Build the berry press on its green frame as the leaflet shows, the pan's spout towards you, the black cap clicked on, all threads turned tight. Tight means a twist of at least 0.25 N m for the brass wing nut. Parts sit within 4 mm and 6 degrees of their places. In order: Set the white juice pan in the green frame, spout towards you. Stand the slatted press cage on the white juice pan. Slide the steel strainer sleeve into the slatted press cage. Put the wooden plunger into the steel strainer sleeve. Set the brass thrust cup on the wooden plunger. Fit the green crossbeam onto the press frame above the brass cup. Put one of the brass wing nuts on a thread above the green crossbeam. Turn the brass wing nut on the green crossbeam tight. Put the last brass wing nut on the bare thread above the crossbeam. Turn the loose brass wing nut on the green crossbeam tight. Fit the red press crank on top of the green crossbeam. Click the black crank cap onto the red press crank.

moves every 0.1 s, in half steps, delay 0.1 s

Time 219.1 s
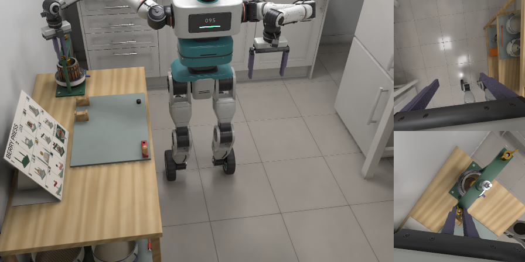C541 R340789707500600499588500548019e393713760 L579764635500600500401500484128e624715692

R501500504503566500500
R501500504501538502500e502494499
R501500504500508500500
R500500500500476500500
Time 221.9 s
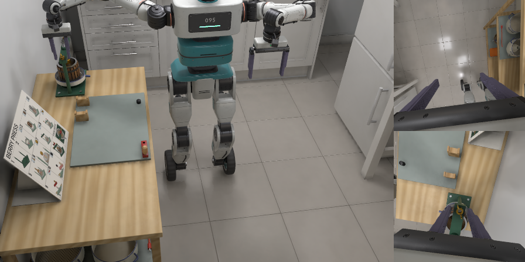C541 R340789707500600500402500482040e391726763 L579764635500600500401500484128e624715692

R500500500500500500479
hold
hold
hold
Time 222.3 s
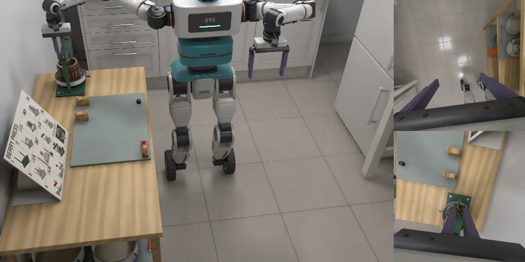C541 R340789707500600500402500482019e390726763 L579764635500600500401500484128e624715692

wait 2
R500500500500524500500e500504500
R500500500500554500500
R500500500500578500500
R500500500500590500500
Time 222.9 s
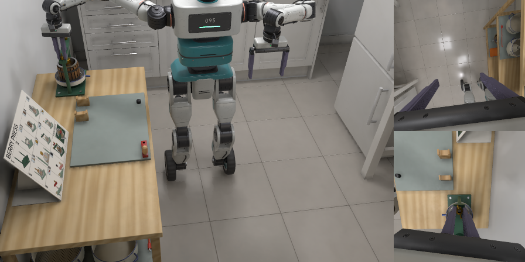C541 R340789707500600500400500509019e391726763 L579764635500600500401500484128e624715692

R500500500500582500500e502492499
R500500500500566500500
R500500500500554500500
R500500500500546500500
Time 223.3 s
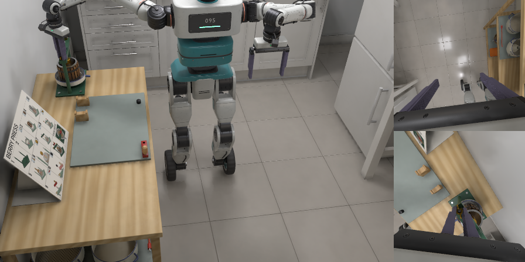C541 R340789707500600500420500561019e391723763 L579764635500600500401500484128e624715692

R498500501500544500500
R498500501500544500500
R498500501500544500500e501498502
R498500501500542500500
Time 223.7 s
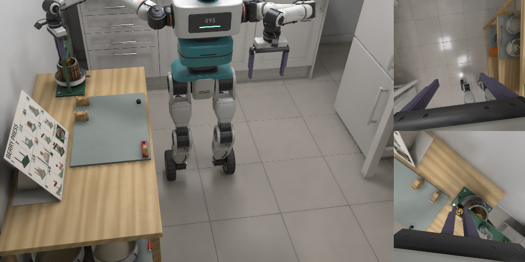C541 R340789707500600500443500582019e391721762 L579764635500600500401500484128e624715692

R500500503500528500500
hold
hold
hold
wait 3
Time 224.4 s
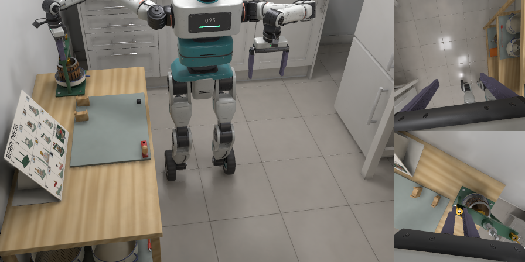C541 R340789707500600500455501589019e391721762 L579764635500600500401500484128e624715692

R500500503500504500535
hold
hold
hold
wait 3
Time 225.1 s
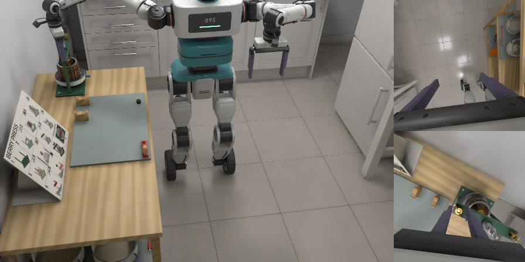C541 R340789708500600500457500590054e391721763 L579764635500600500401500484128e624715692

hold
R502494499
R502484499
R505466496
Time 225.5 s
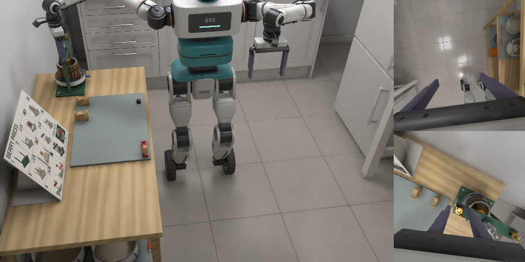C541 R340789707500600500457500590054e392721763 L579764635500600500401500484128e624715692

R514446492500498500500
R533450484500488500494
R556476471500474500500e506496508
R573502460500468500500e503506510
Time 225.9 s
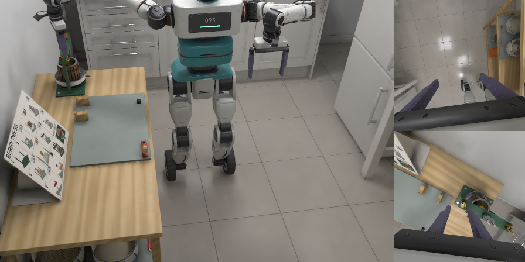C541 R346779705500600499451500587051e393717763 L579764635500600500401500484128e624715692

R586520454500468500500
R592532452500468500500
R592538452500468497500
R591542450500466497500
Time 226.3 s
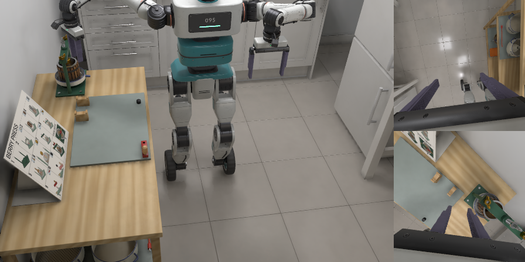C541 R364784695499600500431499572048e394718765 L579764635500600500401500484128e624715692

R589544452499466498500e484516480
R588544453499468498500e482516474
R588544453499468498500e478516463
R588546453499468498500
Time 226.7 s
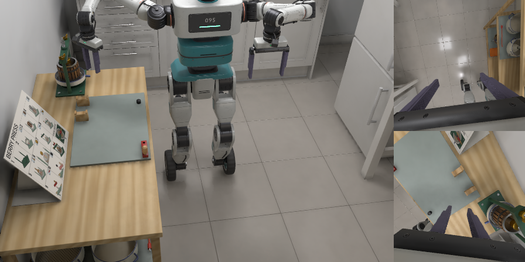C541 R384794684500600500415500553048e390721760 L579764635500600500401500484128e624715692

R588546453499468498500
R588546453500468500500
R588546453500466500500
R588546453499466498500
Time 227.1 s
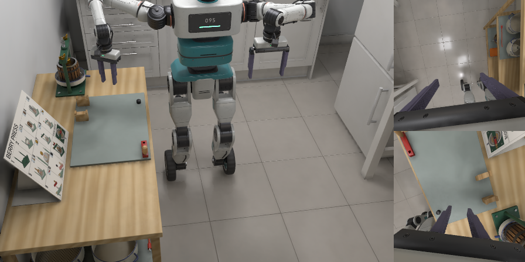C541 R403804674499600500405499530048e385724748 L579764635500600500401500484128e624715692

R588546453499468498500
R588546453499468498500
R588546453499468498500
R580542456499470498500
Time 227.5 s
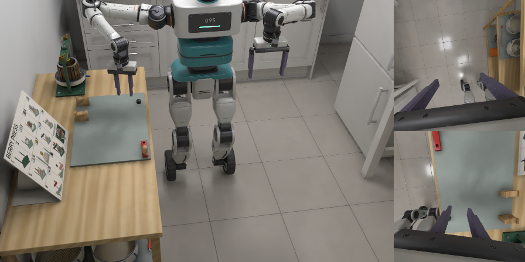C541 R423814664500600500400500505048e380732727 L579764635500600500401500484128e624715692

R571536461500474500500
R556528471500480500500
R536520481499486498500
R518510491499492498500
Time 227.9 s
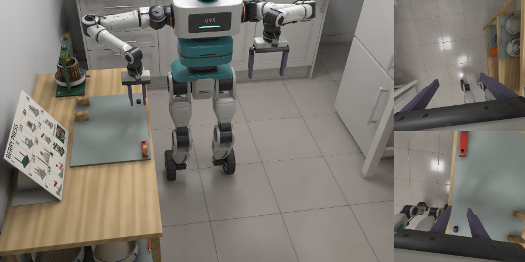C541 R438822656500600500401500487048e382746706 L579764635500600500401500484128e624715692

hold
R502500499
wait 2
B503500500
B512500500
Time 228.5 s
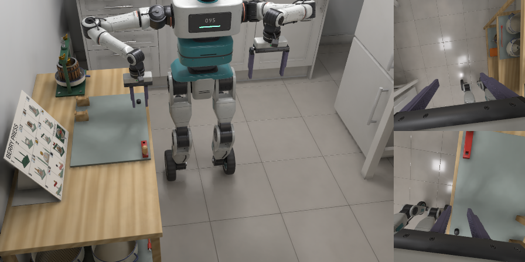C541 R439822655500600500401500485048e383747705 L579764635500600500401500484128e624715692

B526500500
B540500500
B551500500
B558500500
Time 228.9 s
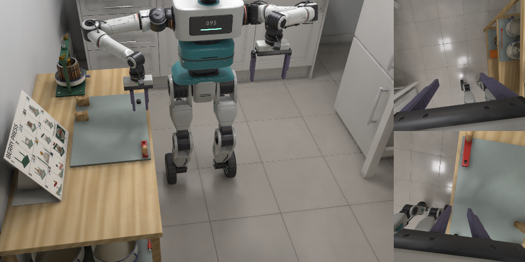C541 R441822643500600500401500485048e385746690 L581764622500600499401500484128e627715676

B561500500
B560500500
B556500500
B549500500
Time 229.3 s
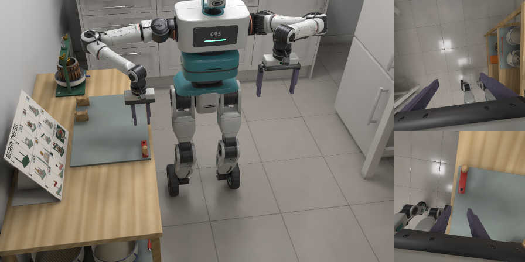C541 R444822620500600500401500485048e389747670 L585764599500600500401500484128e630715656

B539500500
B526500500
B512500500
hold
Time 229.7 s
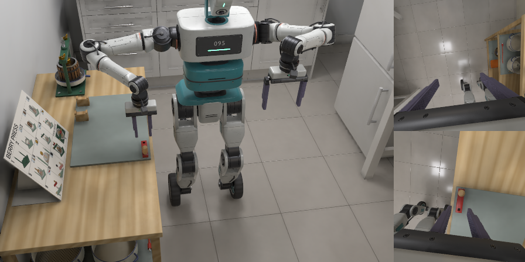C541 R447822602500600500401500485048e391747652 L588764581500600500401500484128e633715638

hold
hold
hold
hold
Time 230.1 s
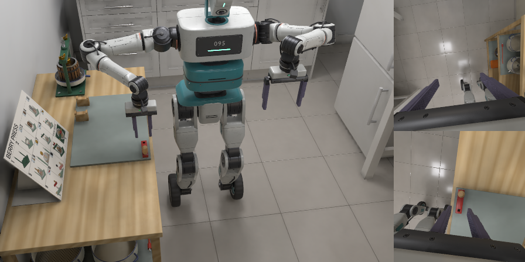C541 R447822602500600500401500485048e391747652 L588764581500600500401500484128e633715638

hold
R499510498500498500500
R499524496500496500500
R501544494
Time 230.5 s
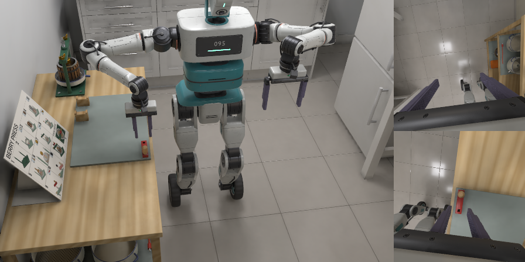C541 R447823602500600500401500485048e391747652 L588764581500600500401500484128e633715638

R500560497
R500562500
R500554500498500501500
R500540500
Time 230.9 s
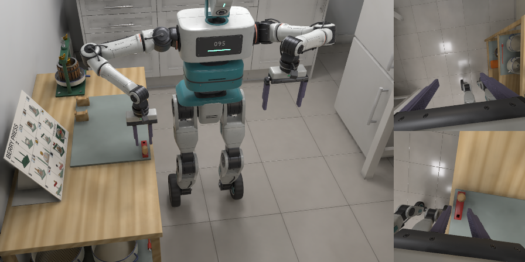C541 R447834601500600500401500483048e392750649 L588764581500600500401500484128e633715638

R500526500
R500512500
hold
R500500500
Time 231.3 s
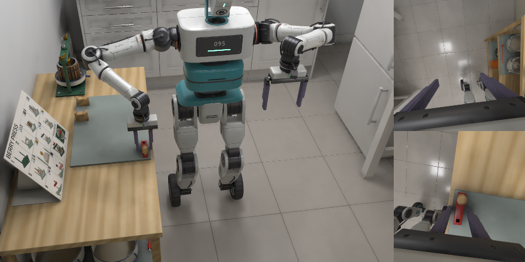C541 R447841601500600500401500484048e393752648 L588764581500600500401500484128e633715638

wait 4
R500500497
hold
hold
hold
R500498500500500500462
hold
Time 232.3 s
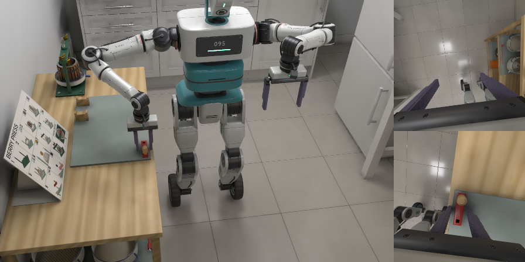C541 R447841600500600500401500484048e393752648 L588764581500600500401500484128e633715638

R500500500
hold
hold
hold
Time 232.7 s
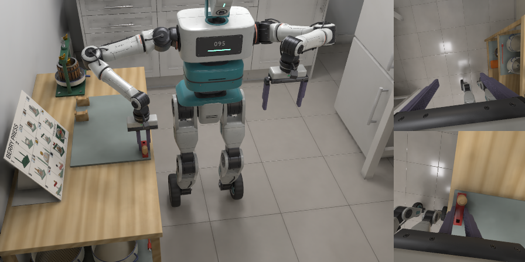C541 R447841600500600500401500484025e393752648 L588764581500600500401500484128e633715638

R498494501
R498484501
R494466505500504500500
R483448511500512500500
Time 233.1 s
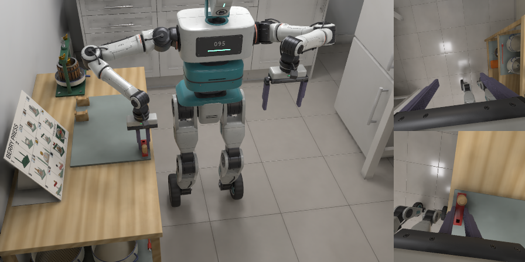C541 R446837601500600500401500485025e392750650 L588764581500600500401500484128e633715638

R466436522500530500500
R445434537500554500500
R429440546500568500500
R422446550502572499500
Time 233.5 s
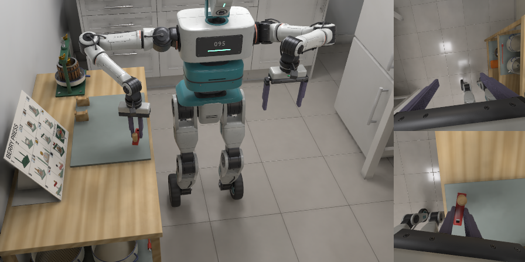C541 R437825607500600499401500514025e390741659 L588764581500600500401500484128e633715638

R419448552502574499500e507430605
R420450554501574502500e514444604
R420450554501574502500
R419450552501572502500
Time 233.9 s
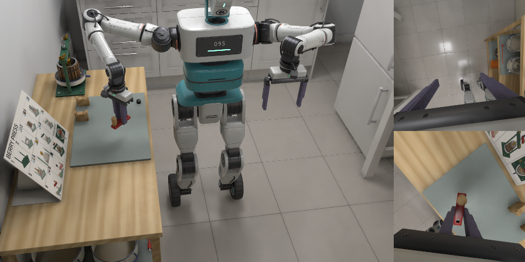C541 R420814618500600500424500565025e391726682 L588764581500600500401500484128e633715638

R419448552500572500500
R419448552500574500500
R419450552501574502500e536474564
R419450552503572500500
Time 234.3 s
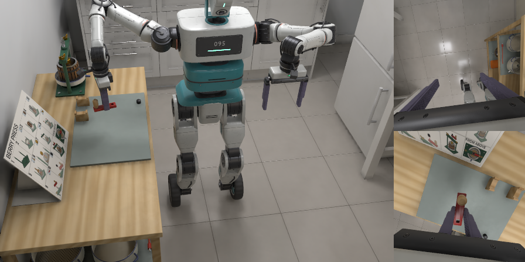C541 R400801631500600499477501597025e400715704 L588764581500600500401500484128e633715638

R419450552503572500500
R419450552501574502500
R419448552501574502500
R419448552501572502500e523486522
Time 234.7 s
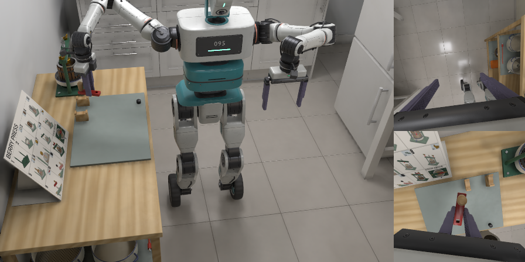C541 R384791641500600500526500597025e406711711 L588764581500600500401500484128e633715638

R419448552501572502500e510510522
R419450552501572502500e498526517
R419450552501572502500e497514505
R419450552501574502500e498492491
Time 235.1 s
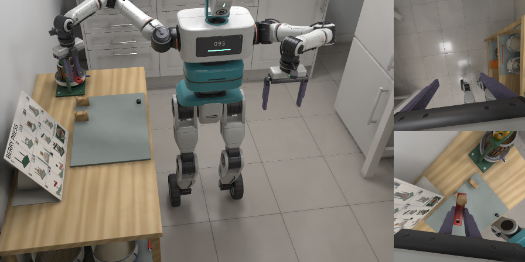C541 R366780653500600500573500568025e408712715 L588764581500600500401500484128e633715638

R425452550501568502500
R434460542501560502500
R449470533501546502500
R468480521501530502500
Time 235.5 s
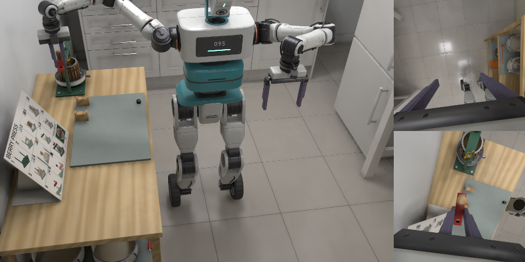C541 R351770663500600500597500525025e408709712 L588764581500600500401500484128e633715638

R483488511501516502500
hold
hold
hold
hold
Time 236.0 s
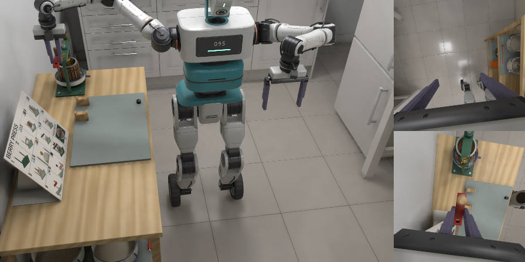C541 R348768665500600500599500515025e407708710 L588764581500600500401500484128e633715638

B497500500
B489500500
B477500500
B465500500
B455500500
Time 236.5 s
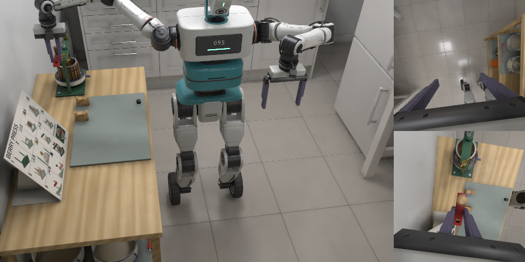C541 R347768669500600501599500515025e406708715 L587764585500600500401500484128e632715643

B447500500
B441500500
B437500500
B435500500
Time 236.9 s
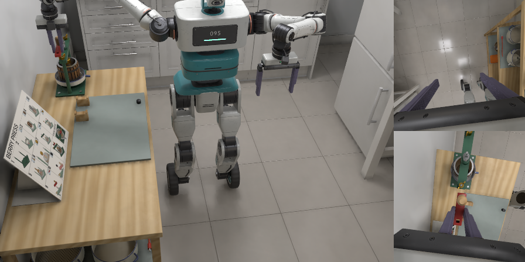C541 R344768691500600500599500515025e403708737 L583764607500600500401500484128e629715665

B436500500
B440500500
B445500500
B452500500
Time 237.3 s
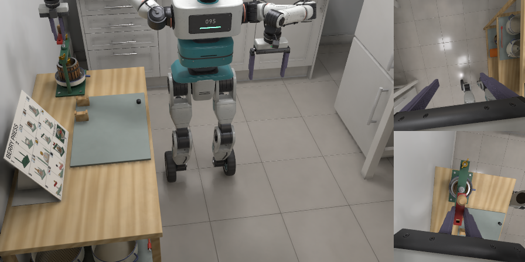C541 R338768722500600500599500515025e398708771 L578764639500600500401500484128e623715698

B461500501
B472500501
B484500500
hold
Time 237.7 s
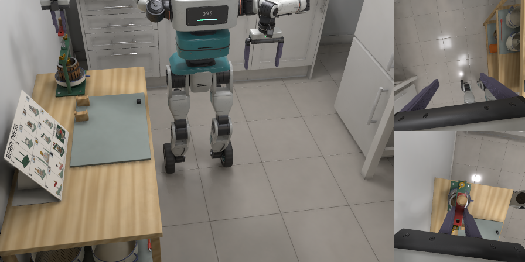C541 R336768738500600500599500515025e395708784 L576763654500600499401500484128e621715712

hold
hold
hold
hold
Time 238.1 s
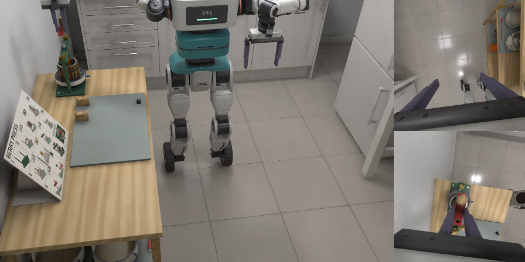C541 R336768737500600500599500515025e395708783 L576764654500600500401500484128e621715711

hold
hold
R500502503
R499504506
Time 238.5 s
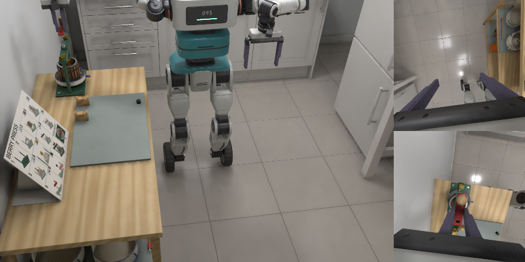C541 R336768738500600500599500515025e395708783 L576764654500600500401500484128e621715711

R499506506500502500500
R500508503
hold
hold
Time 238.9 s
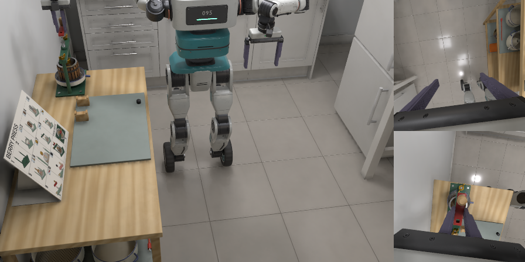C541 R336770739500600500599500514025e395708784 L576764654500600500401500484128e621715711

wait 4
R500500500
R500504500
R500508500
R500510500
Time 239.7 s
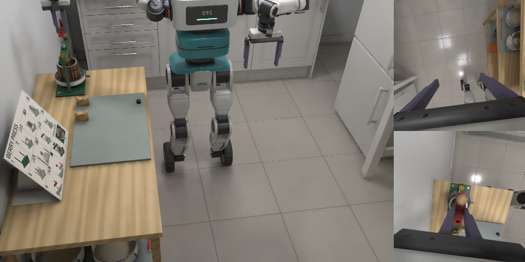C541 R336771739500600500599500514025e395709784 L576764654500600500401500484128e621715711

R500512500
R500512500
R500510500
R500510500
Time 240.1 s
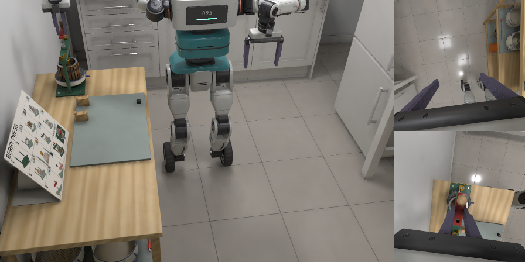C541 R336774739500600500599500514025e395709785 L576764654500600500401500484128e621715711

R500510500
R500510500
R500510500
R500510500
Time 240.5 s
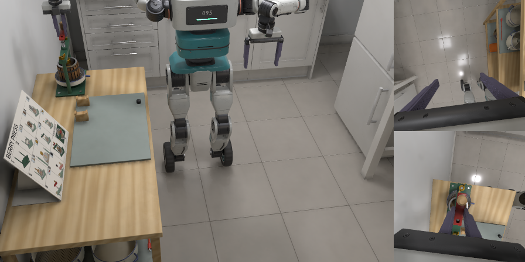C541 R336776739500600500599500514025e395710785 L576764654500600500401500484128e621715711

R500510500
R500510500
R500510500
R500510500
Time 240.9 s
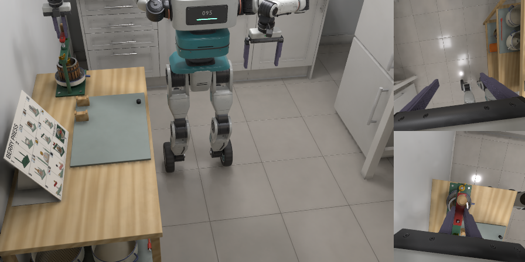C541 R336778739500600500599500514025e395711785 L576764654500600500401500484128e621715711

R500506500
hold
hold
R501502502500500500515
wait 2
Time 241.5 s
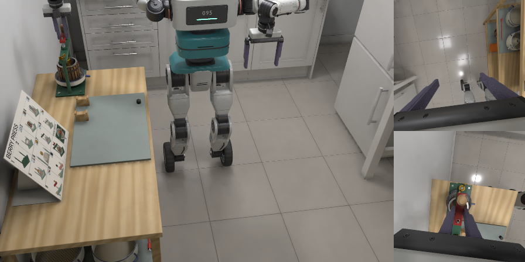C541 R336779739500600500599500514025e395711785 L576764654500600500401500484128e621715711

R500502500
hold
hold
R500496500
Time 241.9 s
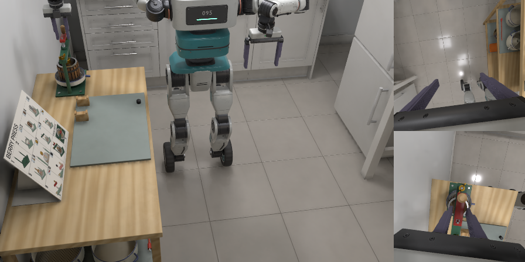C541 R336780739500600500599500514040e395711785 L576764654500600500401500484128e621715711

R500486500
R500468500
R500444500
R505428493500498500500e503480488
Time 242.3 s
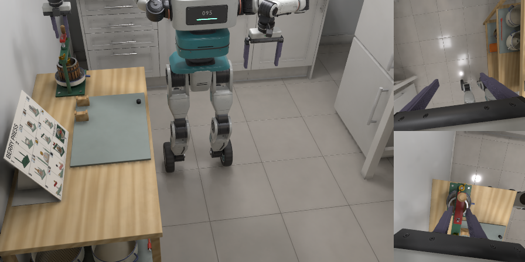C541 R336776739500600500599500514040e395710785 L576764654500600500401500484128e621715711

R515424480500492500500
R527444463500484500506
R543486445502476499500
R554526433502470499500
